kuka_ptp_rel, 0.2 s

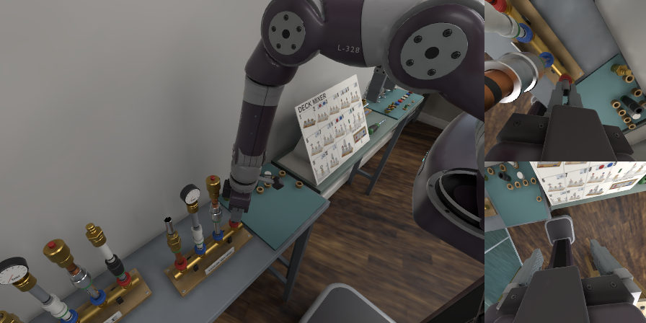R joints -13 -1 24 122 0 35 13, 326 -125 383, 0 0 -100, 0 -100 0, 94. L joints 13 60 21 91 -54 4 81, 448 289 105, 10 8 -99, 64 -77 0, 14. Torso joints 942. Base. Camera 124 585 677, 54 -53 -65, -69 -72 1

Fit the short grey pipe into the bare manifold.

R: PTP_REL {A1 0.03, A2 -0.14, A3 0.01, A4 0.15, A5 0.01, A6 -0.06, A7 -0.04}
L: PTP_REL {A1 0.06, A2 -0.92, A3 -1.32, A4 2.14, A5 0.71, A6 0.04, A7 -0.77}
L: GRIP(0.0)
